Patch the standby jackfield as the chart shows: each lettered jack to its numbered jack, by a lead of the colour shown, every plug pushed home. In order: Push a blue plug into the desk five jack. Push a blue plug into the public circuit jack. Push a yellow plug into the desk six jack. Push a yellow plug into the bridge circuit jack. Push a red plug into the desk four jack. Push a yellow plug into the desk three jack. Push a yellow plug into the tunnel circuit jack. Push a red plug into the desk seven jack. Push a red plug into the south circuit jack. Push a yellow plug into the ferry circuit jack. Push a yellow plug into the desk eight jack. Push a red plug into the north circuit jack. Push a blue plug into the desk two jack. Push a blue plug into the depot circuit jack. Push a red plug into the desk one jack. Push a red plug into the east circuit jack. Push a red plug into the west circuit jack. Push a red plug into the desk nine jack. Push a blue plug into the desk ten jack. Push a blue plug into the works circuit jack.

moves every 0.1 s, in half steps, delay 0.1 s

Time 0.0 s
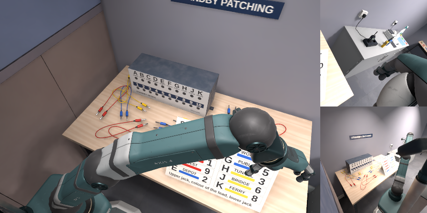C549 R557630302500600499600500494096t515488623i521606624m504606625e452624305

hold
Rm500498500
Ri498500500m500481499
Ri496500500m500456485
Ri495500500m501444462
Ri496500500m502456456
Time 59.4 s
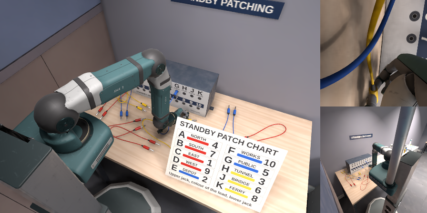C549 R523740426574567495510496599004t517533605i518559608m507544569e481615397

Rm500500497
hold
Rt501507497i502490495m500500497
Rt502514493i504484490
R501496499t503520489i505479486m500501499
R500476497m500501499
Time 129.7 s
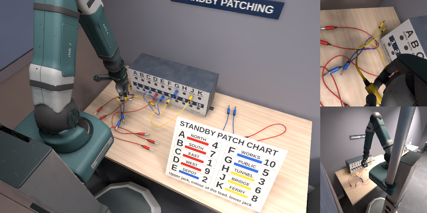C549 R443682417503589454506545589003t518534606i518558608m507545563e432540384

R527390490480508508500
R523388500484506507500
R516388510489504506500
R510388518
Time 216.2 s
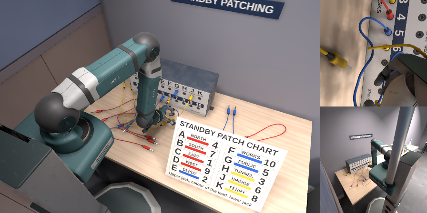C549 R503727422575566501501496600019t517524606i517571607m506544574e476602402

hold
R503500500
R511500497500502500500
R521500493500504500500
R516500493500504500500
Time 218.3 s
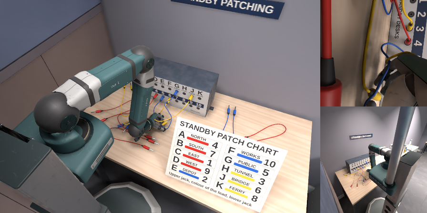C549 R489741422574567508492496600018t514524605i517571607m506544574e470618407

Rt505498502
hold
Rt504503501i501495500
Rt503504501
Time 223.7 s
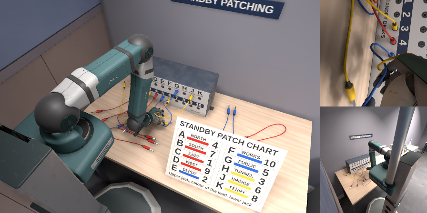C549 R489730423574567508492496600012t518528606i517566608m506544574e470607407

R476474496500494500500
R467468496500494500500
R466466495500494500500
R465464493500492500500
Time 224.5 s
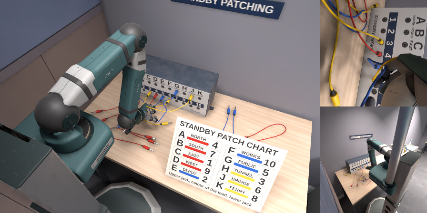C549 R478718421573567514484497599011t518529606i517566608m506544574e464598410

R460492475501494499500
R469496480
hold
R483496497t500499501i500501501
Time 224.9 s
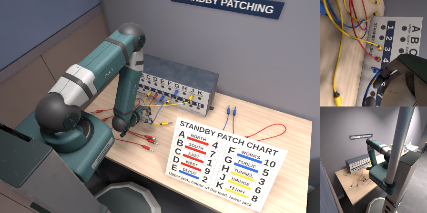C549 R473717416573567515482497598011t518529606i518565607m506544574e463599411

hold
hold
R493508496501500499500t499498501i500501500
R506522491501504499500
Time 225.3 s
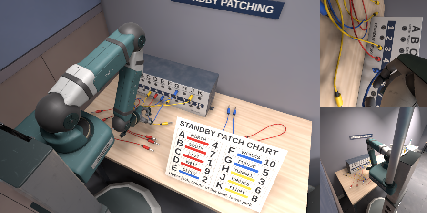C549 R473717416573567514483498598011t518529606i517565608m506544574e463598411

R515530490503506497500
R524534493503508497500m499500500
R528536491501508499500
R530536490501510501500t501500500
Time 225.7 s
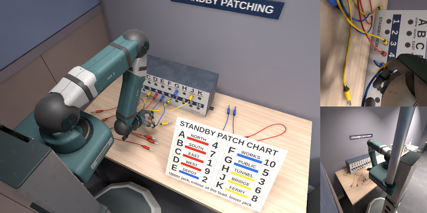C549 R477722414574567511488497599012t517528607i517566608m506544575e467605409

R528532488500514508500m501500500
R525528489500516514500m501500500
R521522487500518517500t500501500
R517518486500518520500
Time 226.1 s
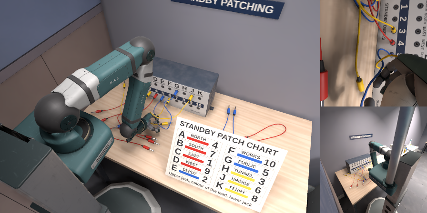C549 R483730411571571505497496600013t518527607i517566608m506544574e472609406

R514514489500518520500
R513512490500516517500
R507508493500510511500
hold
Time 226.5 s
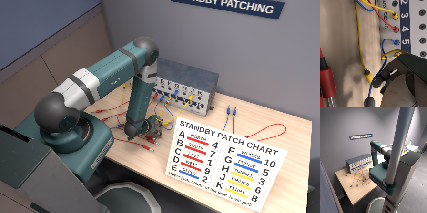C549 R486734408560580497511496599012t517528607i517566608m507544574e475607403

R500500500
hold
R497500503499498499500t500498499i500502499
R483500509499488493500
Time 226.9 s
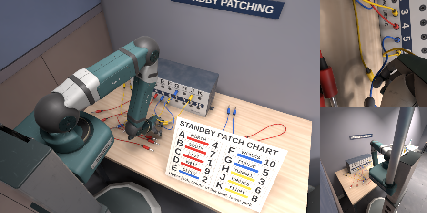C549 R486734408559581496512496599012t517528607i517566608m507544574e476607403

R463498517500478486500t500498500
R452498526500472480500i500501500
R452502534500468477500
R472510545501474479500
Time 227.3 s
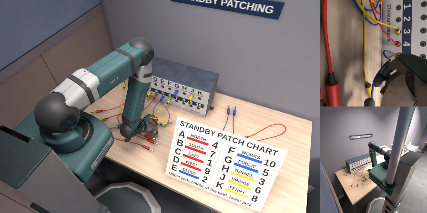C549 R479733413567574505495497600015t517526606i517568607m507544574e470610407

R493520552504482484500
R505530538503490491500
R510534515500498497500
R523524505500504500500
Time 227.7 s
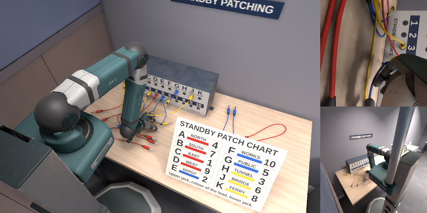C549 R478738422573567514484497599015t517526607i517568607m507544574e465617412

R533510504500506500500i499500501
R535502504500508500500
R538502504500508500500
R537504503500508500500
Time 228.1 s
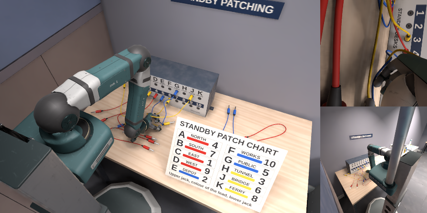C549 R484740422574566511488496599015t517526607i517567607m507544574e467619410

R534508503500506500500
R521508501t500499500
R511506500499502501500i499502502
hold
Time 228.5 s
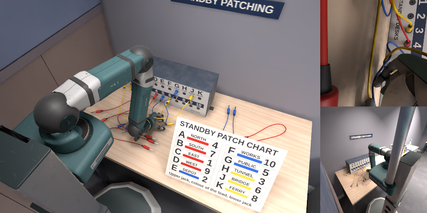C549 R489740423574566509491496600014t517526606i517567606m507544574e470618408

Ri499503503
hold
hold
Ri499504504
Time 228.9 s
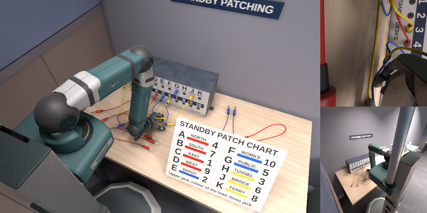C549 R489740423574567509492496600015t517526606i517567607m507544574e470618408

Rt501504500i500497502
Ri500496501
Rt501505500
Ri500501500
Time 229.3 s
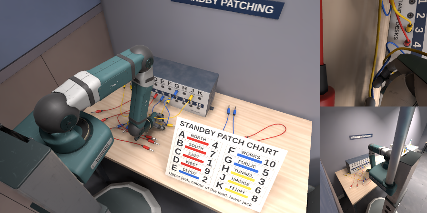C549 R489740423574567509492496600011t517528606i518565607m507544574e470618408

Ri500501501
hold
Rt500499500i500498501m500500499
Rt500501499i500496500m500500497
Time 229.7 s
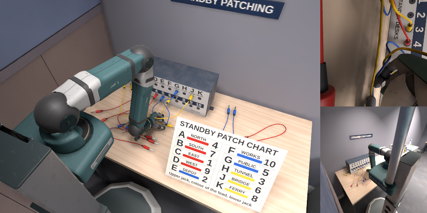C549 R489740423574567509492496600009t517531606i518566606m507544574e470618408

Rt501503498i501494499
Rm500500497
Rt501503499i501495499m500500497
Rt500502502i500502502m500500503
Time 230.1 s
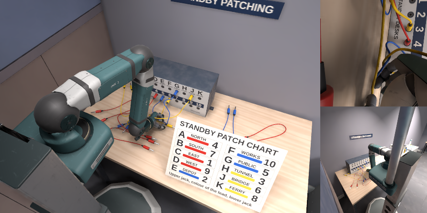C549 R489740423574567509492496600006t518533605i518563606m507544571e470618408

hold
Rt500502502
Rt500502501
hold
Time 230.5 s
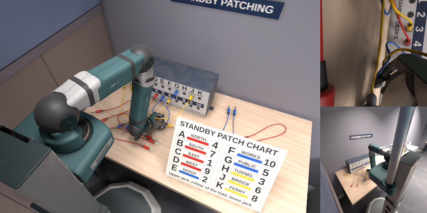C549 R489740423574567509492496600004t517535606i518565606m507544574e470618407

Rt500502500
Rt501498499i500500501
Rt501500498i500498500m500500498
Rt501503497i501496499m500500497
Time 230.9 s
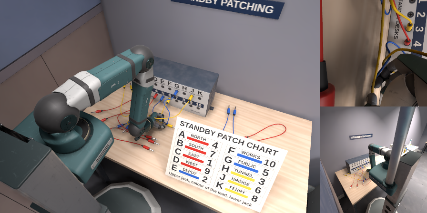C549 R489740423574567509492496600004t517535606i518564606m507544574e470618407

Rm500500497
Rt500503499m500500497
Rt499498502i499502502m500500503
Rt499500502
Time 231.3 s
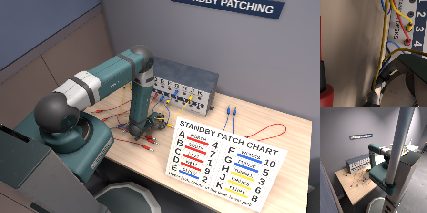C549 R490740423574567509492496600001t518537604i518563606m507544571e470618407

Rt500500502
Rt500502501
hold
hold
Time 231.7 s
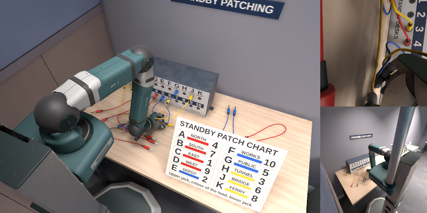C549 R489740423574567509492496600002t517537606i518564606m507544575e470618407

hold
hold
hold
hold
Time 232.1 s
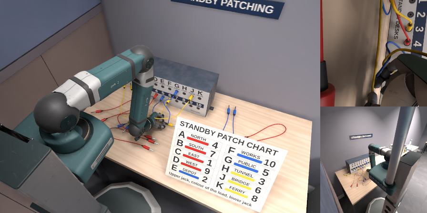C549 R489740423574567509492496600001t517538606i518564606m507544575e470618407

hold
hold
hold
hold
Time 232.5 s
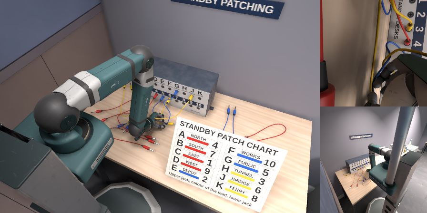C549 R489740423574567509492496600001t517538606i518564606m507544575e470618407

Rt501498500
Rt501498499i500500501m500500499
Rt501500498i500498500m500500497
Rt501503497i501496499
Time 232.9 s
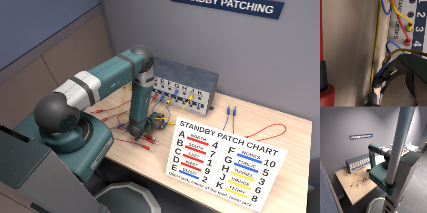C549 R489740423574567509492496600002t517537606i518564606m507544574e470618407

Rt501503498m500500497
Rt500502499m500500497
Ri500497500m500500497
Rm500500497
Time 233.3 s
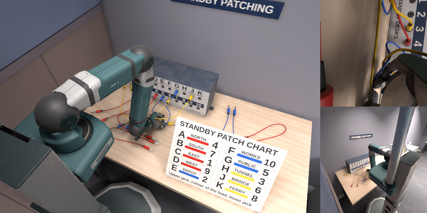C549 R490740423574567509492496600000t518539604i518563605m507544570e470618407

Rt499499502i499502502m499500505
Rt499500502
Rt500500502
Rt500501501
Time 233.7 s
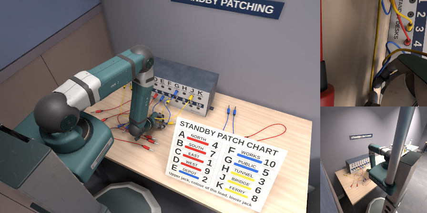C549 R489740423574567509492496600000t517539606i518564606m506543573e470618407

Ri499502502
hold
Rt501497500i500500501m500500499
Rt501499498i500498500m500500497
Rt501502497i501496499
Rt501503498m500500497
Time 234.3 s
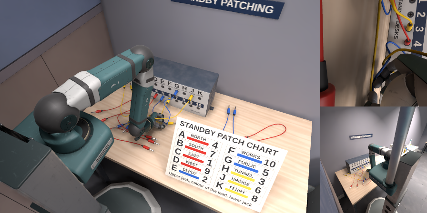C549 R489740423574567509492496600001t518538606i518564606m506543573e470618407

Rt500502499m500500497
Rm500500497
Rm500500497
Rm500500497
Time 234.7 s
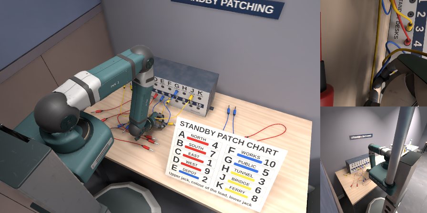C549 R490740423574567509492496600000t518540604i518563605m506544569e470618407

Rm500500497
Rt499499502i499503502m500500507
hold
hold
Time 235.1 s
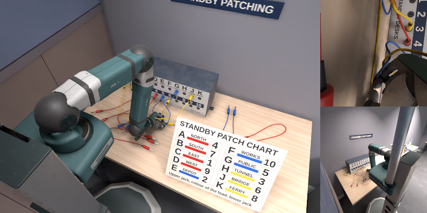C549 R490740423574567509492496600000t518540604i518563605m506543567e470618407

Rt500502501
hold
hold
hold
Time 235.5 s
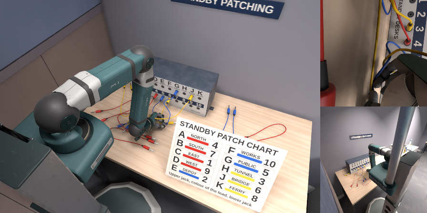C549 R489740423574567509492496600000t517541606i518565606m506543574e470618407

Rt501502500
hold
R501506499
R490504496499498499500
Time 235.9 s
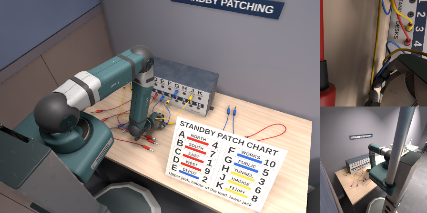C549 R489740423574567509492496600000t517542606i518565606m506543574e470618407

R476500490499496499500t500502500
R463500486497494500500t500502500
R459502485499494501500t500502500
R459502485500492500500t500502500
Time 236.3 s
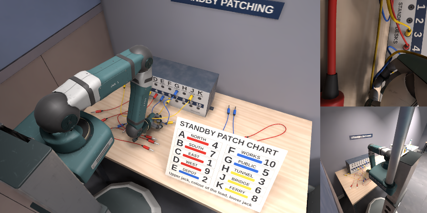C549 R485740422574566510489496599000t517543606i517567607m506544574e468619409

R457502486500492500500t500503500
R456502488500492500500
R456502485497492500500t500499499i500498499m500500499
R457504486497490500500t500501500i500498500m501500500
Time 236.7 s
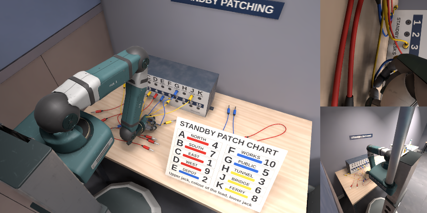C549 R477740419573567515484496599000t518546606i517567607m506544574e465621411

R459506488499490499500i501495500m501500500
R467506488m500500501
Rt500499500i500498500m499500500
Rt501503498i501495498m499500498
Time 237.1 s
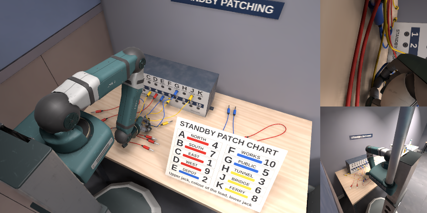C549 R470740417572567518479496598000t518547606i517565608m507544574e461624413

Rt500501500i501494499m499500500
Rt500492501i501495500m500500501
R496504496t499475501i499508499m500500501
Rt498469503i498518500
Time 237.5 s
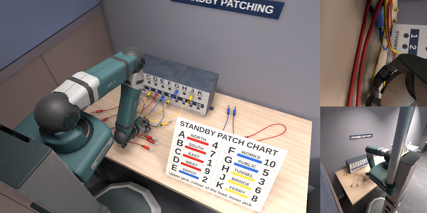C549 R469740418573566519479496598000t518547606i518564608m506543574e460624413

R497504497t497476503i497521500
R499502499t497484503i498519501
R500502500500500500500t498489501i498512500
R500500500t500491500
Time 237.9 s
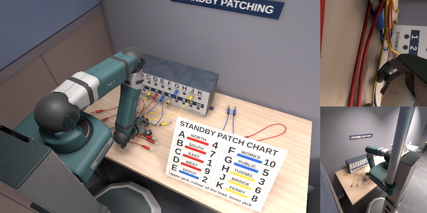C549 R469740417572566518478497598030t514519609i515583608m506543574e460624413

R499488504t501494499i500501500
R497472511500498500500t503496499i500498501
R496464516500496500500t502502500i501493501
R497462517t502504500i501492501
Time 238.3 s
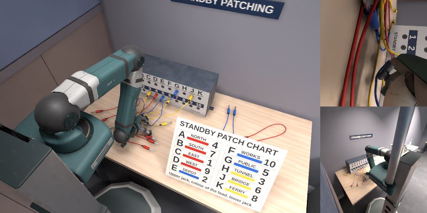C549 R469738418572567519478496597041t514510608i515588608m506543574e460621414

R499474510500498500500
hold
Rt500501500
hold
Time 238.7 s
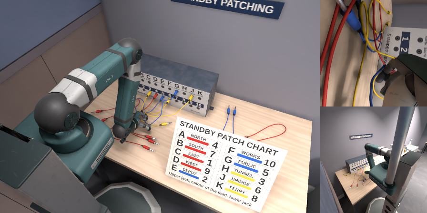C549 R468732420572567520476496597033t516514608i516580609m506543574e459615415

R500500500t500504498i501496498
R501488501t501512498i501488498
R501472501t501509499i501494500
R501460501t500504499i500497499m500500499
R503452503t500504498i500496498m500500497
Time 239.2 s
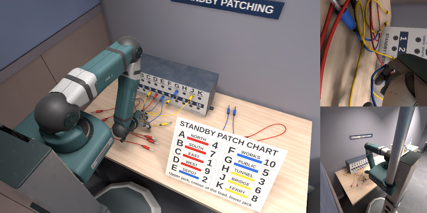C549 R468729421572567520476496597020t517522607i517572608m506543574e459612415

R511452500500502500500t500505498i501494497
R523454497500506500500m500500497
R532468493500508500500t501505499i501495499m500500497
R538484490499510499500t501504500m500500497
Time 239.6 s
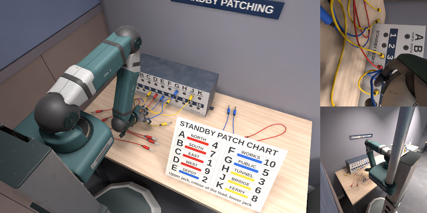C549 R471719421572567519478497598014t516527605i518567606m506543571e460601414

R528494491500508500500t501504500i500496500m501500497
Rt500496501i499502502m500500505
Rt500496501i499504502
hold
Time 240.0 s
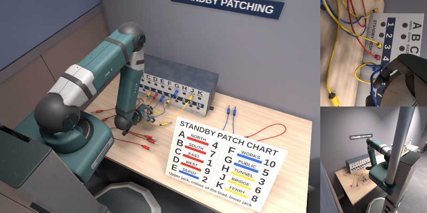C549 R476717419573567515483497599008t517531605i518564606m506543569e464598411

R500500500
hold
hold
hold
Rt499491501i499509500
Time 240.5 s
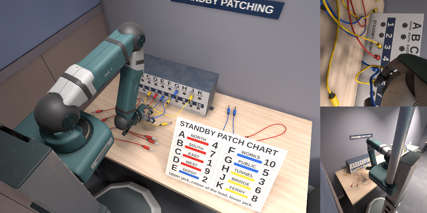C549 R476717419573567515483497599014t517527606i517568607m506543574e464598411

Rt498485509i498519513
Rt498478516i497529518
Rt500473516i499523515
hold
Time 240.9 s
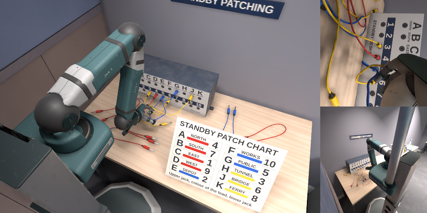C549 R476717419573567515483497599044t516509618i514593624m506543574e464598411

Rt500488503i501505500
R500494503t499496500
R499488504
R497486506500498500500
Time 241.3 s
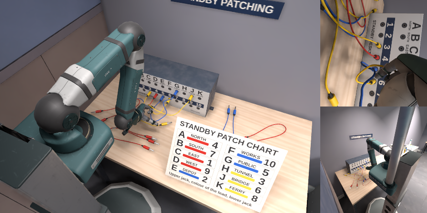C549 R476716419573567515483497599065t516493624i515601625m506543574e464597411

R497488506
R499492504
hold
hold
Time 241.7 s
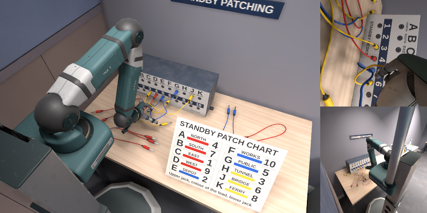C549 R475714420573567515482497598066t515492624i515602625m506543574e463594411

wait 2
R493506484t500511500i500488499
R486514469500502500500t500513498i500486497
R487524462500504500500t500512497i500487495
R495530465500506500500t500509491i501487483
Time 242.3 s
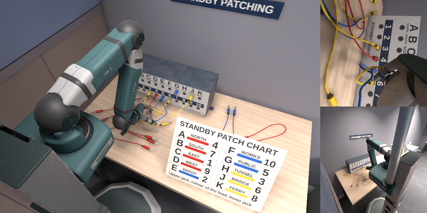C549 R474716417573567515483497598052t516501625i515591625m506543574e463597411

R510536470500508500500t500511484i501489485
R521540479500510500500t500509486i501490489
R528542483500510500500t500511490i501491497
R528540483500510500500t501511496i501494499
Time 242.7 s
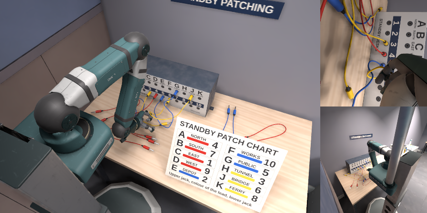C549 R475723411574567511488496599031t516514610i516576608m506543574e467607409

R525538486500508500500t502510499i501495500
R524534487500508500500t501503499i501497500
R516520493i500497500
R506506497
